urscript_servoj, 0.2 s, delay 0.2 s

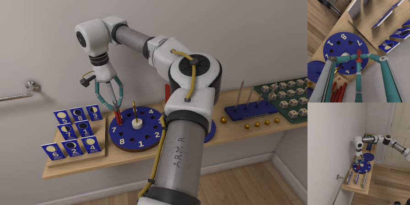R joints 119 37 -104 66 -78 96 -162, 683 -234 119, 0 -5 -100, 99 16 -1, 10, tips 0 -10 199, 9 4 199, -12 7 199. Torso joints 216. Base. Camera 101 -262 592, 75 -17 -64, -27 -96 -7
servoj([2.0837, 0.6532, -1.8151, 1.1560, -1.3585, 1.6683, -2.8221])
rq_move(241)
set_thumb([0.000, -0.010, 0.199])
set_index([0.009, 0.004, 0.199])
set_middle([-0.012, 0.007, 0.199])
set_torso([0.216])
set_base([0.000, 0.000, 0.0000])

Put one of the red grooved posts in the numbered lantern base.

servoj([2.0814, 0.6539, -1.8153, 1.1579, -1.3597, 1.6657, -2.8210])
rq_move(232)
set_thumb([0.000, -0.013, 0.200])
set_index([0.011, 0.006, 0.199])
set_middle([-0.015, 0.009, 0.199])
set_base([0.000, 0.000, 0.0001])
